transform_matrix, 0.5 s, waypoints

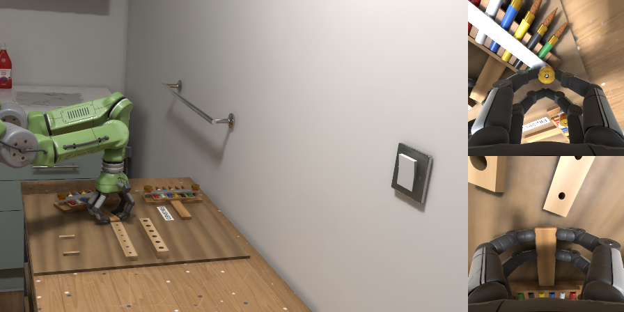R 536 40 10, 0 0 -100, -93 -36 0, 27, tips 18 -22 129, 18 21 129, -18 21 129, -18 -22 129. L 572 194 56, 0 0 -100, 51 86 0, 18, tips 19 18 145, 18 -16 146, -18 -4 145, -18 4 145. Base. Camera 222 -1593 701, 37 89 -27, 93 -36 9
right matrix: 0.365 -0.931 -0.004 0.536 -0.931 -0.365 0.000 0.040 -0.002 0.004 -1.000 0.010; gripper: 0.027; thumb: 0.018 -0.022 0.129; index: 0.018 0.021 0.129; middle: -0.018 0.021 0.129; ring: -0.018 -0.022 0.129
left matrix: -0.858 0.513 0.001 0.572 0.513 0.858 0.002 0.194 0.001 0.002 -1.000 0.056; gripper: 0.018; thumb: 0.019 0.018 0.145; index: 0.018 -0.016 0.146; middle: -0.018 -0.004 0.145; ring: -0.018 0.004 0.145
base: 0.000 0.000 0.000

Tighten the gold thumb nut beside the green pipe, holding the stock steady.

right matrix: 0.367 -0.930 -0.004 0.536 -0.930 -0.367 0.001 0.040 -0.002 0.003 -1.000 0.011; gripper: 0.012; thumb: 0.018 -0.017 0.127; index: 0.018 0.012 0.126; middle: -0.018 0.013 0.126; ring: -0.018 -0.012 0.125
left matrix: -0.487 0.873 0.001 0.565 0.873 0.487 0.001 0.187 0.000 0.001 -1.000 0.057; gripper: 0.003; thumb: 0.018 -0.020 0.121; index: 0.018 0.035 0.104; middle: -0.018 0.041 0.101; ring: -0.018 -0.041 0.101
